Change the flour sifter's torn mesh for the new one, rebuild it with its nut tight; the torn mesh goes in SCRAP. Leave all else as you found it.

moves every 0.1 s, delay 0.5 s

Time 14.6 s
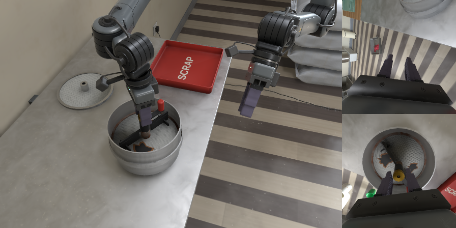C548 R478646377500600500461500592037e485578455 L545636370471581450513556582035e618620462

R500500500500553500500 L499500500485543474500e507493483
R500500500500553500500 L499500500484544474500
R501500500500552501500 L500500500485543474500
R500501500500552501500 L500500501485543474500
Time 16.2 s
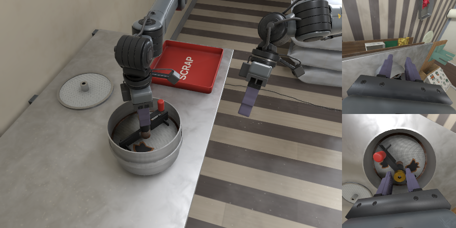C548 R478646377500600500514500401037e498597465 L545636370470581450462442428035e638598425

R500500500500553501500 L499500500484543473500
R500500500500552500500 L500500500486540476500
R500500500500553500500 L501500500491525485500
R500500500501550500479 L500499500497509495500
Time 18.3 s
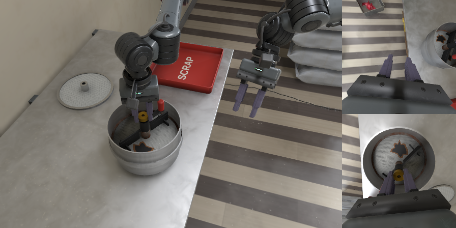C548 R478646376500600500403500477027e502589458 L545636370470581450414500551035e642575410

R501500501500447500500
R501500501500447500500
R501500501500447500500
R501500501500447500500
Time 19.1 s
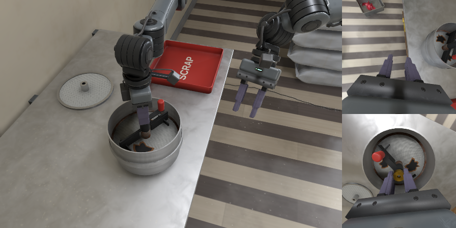C548 R478646376500600500531500405027e499597464 L545636370470581450414500551035e642575410

R500500501500448500500e493491494
R500500501500448500500
R500501501500447500500
R499501501501447500500
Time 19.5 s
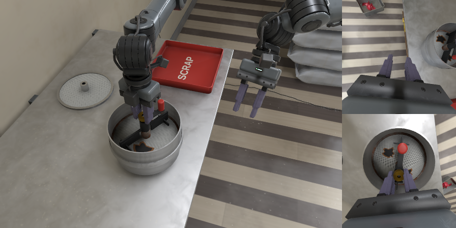C548 R478646376500600500591500459027e498597464 L545636370470581450414500551035e642575410

R499501501501447500500
R499500501500447500500
R499500501500447500500
R499500501500447500500
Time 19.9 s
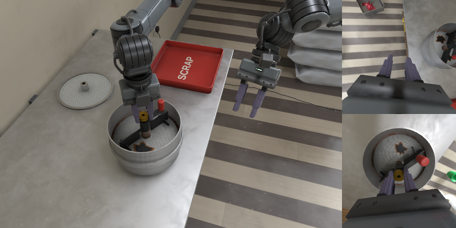C548 R478645376500600500592500538027e495593462 L545636370470581450414500551035e642575410

R499500500500447500500
R499500500500447500500
R499500500500448500500
R499500500500447500500
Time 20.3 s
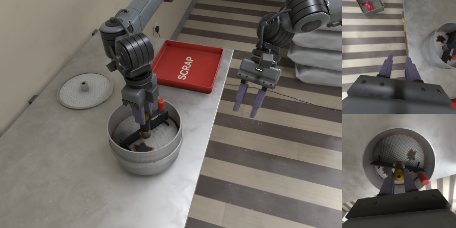C548 R478645376500600500535500594027e491587459 L545636370470581450414500551035e642575410

R499500500500450500510
R499501500500464500500
R499501500500480500500
R499501500500491500500
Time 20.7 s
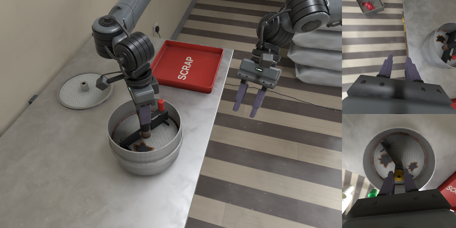C548 R478645377500600500455500589027e486578455 L545636370470581450414500551035e642575410

hold
hold
R500499499
hold
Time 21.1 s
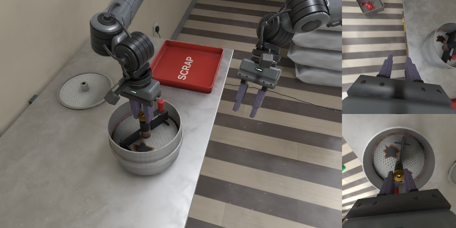C548 R478645377500600500410500544027e484573453 L545636370470581450414500551035e642575410

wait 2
R500500500500523500500e502508503
R500500500500546500500
R501501501500553500500
R500500500500553501500
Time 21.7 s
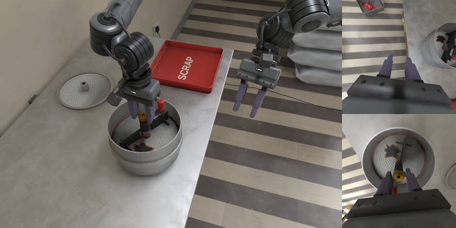C548 R478646377500600500408500540037e483572453 L545636370470581450414500551035e642575410

R500500500500553500500e508517506
R500500500500553500500
R500501501501553500500
R500500500500553500500
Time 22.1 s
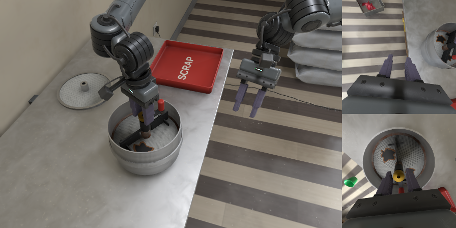C548 R478645377500600500435500576037e484575454 L545636370470581450414500551035e642575410

R500500500500553500500
R500501500500553500500
R500500500500553501500
R500500500500552501500
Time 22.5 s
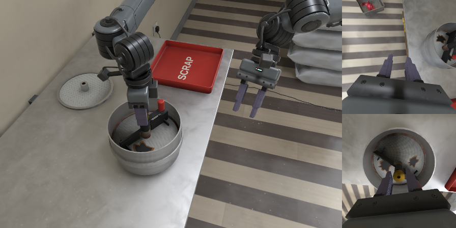C548 R478645377500600500501500600037e487582457 L545636370470581450414500551035e642575410

R500500500500552500500
R500500500500553500500
R500500500500553500500
R501501500500552500500
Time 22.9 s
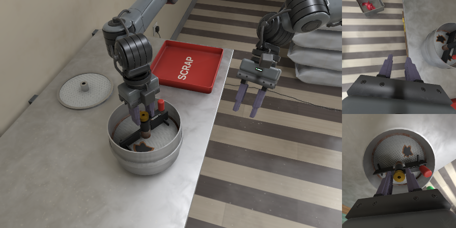C548 R478646377501600500575500567037e492589460 L545636370470581450414500551035e642575410

R500500499500552501500
R500500499500553501500
R500500500500553500500
R500500500500553500500
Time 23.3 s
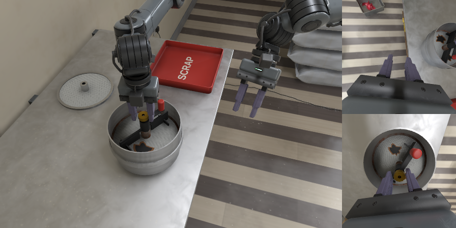C548 R478645377500600500598500480037e496595463 L545636370470581450414500551035e642575410

R500500500500553500500
R500499500500552500500
R500500500500552501500
R500500500500553501500
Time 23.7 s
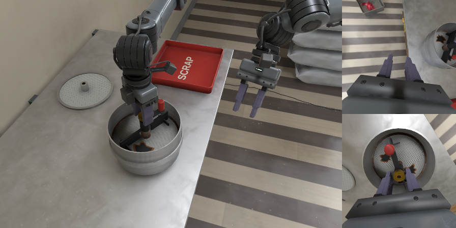C548 R478646377500600500552500415037e498597464 L545636370470581450414500551035e642575410

R500500500500553500500
R499500500500553500500
R499500500500553500500
R500500500500552500500
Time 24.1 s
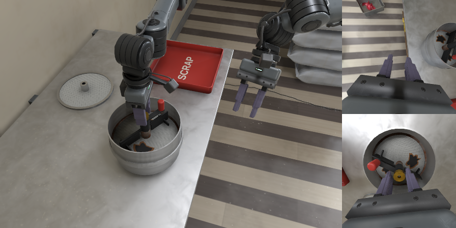C548 R478645377500600500474500404037e499596464 L545636370470581450414500551035e642575410

R501500499500553500500
R500500500501550500479
R500499500501536500500e504489492
R500499500500520501500
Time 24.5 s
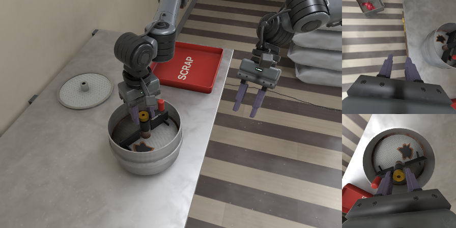C548 R478646377500600500416500445037e500593461 L545636370470581450414500551035e642575410

R500500501500508501500
R500500500500502500500
hold
hold
